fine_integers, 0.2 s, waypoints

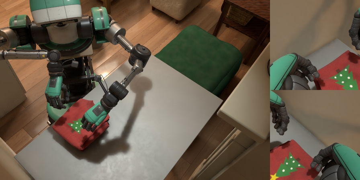R 512 -32 965, 19 21 -96, 87 -49 6, 26, tips 15 26 124, 21 67 125, 4 67 126, -13 68 122, -27 70 109. L 629 69 968, -13 -19 -97, -53 84 -9, 26, tips 15 -26 124, 21 -67 125, 4 -68 125, -13 -68 122, -28 -70 109. Base. Camera 1144 99 1952, -54 17 -83, 23 97 5
51154,-3151,96526,-26028,-15406,-4202,2628,1531,2606,12437,2114,6741,12527,387,6727,12556,-1254,6766,12166,-2747,7018,10894,62859,6879,96833,8065,-28404,2179,2645,1527,-2607,12427,2100,-6733,12525,385,-6771,12524,-1287,-6783,12153,-2763,-6992,10930,0,0,0

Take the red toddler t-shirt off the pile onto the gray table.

50732,-2634,96550,-26012,-15412,-4182,2602,1507,2538,12452,2117,6722,12523,385,6745,12564,-1214,6711,12129,-2738,7025,10891,62400,7417,96879,8038,-28386,2167,2645,1504,-2563,12419,2109,-6804,12509,392,-6907,12526,-1285,-6789,12150,-2706,-7009,10960,-2,-6,-4
